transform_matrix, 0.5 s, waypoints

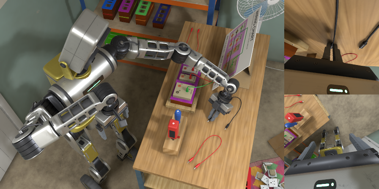R 330 -91 404, 0 0 -100, 0 -100 0, 110. L 491 372 15, -10 -49 -86, 98 -21 0, 9. Base. Camera 878 -437 1505, -42 39 -82, 75 66 -7
right matrix: 1.000 -0.001 0.001 0.330 -0.001 -1.000 0.000 -0.091 0.001 0.000 -1.000 0.404; gripper: 0.110
left matrix: 0.185 0.977 -0.104 0.491 0.844 -0.212 -0.492 0.372 -0.503 0.003 -0.864 0.015; gripper: 0.009
base: 0.000 0.000 0.000

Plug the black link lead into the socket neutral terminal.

right matrix: 1.000 -0.001 0.001 0.329 -0.001 -1.000 0.000 -0.091 0.001 0.000 -1.000 0.404
left matrix: 0.352 0.932 -0.084 0.483 0.801 -0.347 -0.487 0.371 -0.483 0.104 -0.869 0.070; gripper: 0.000
base: 0.000 0.000 -0.001
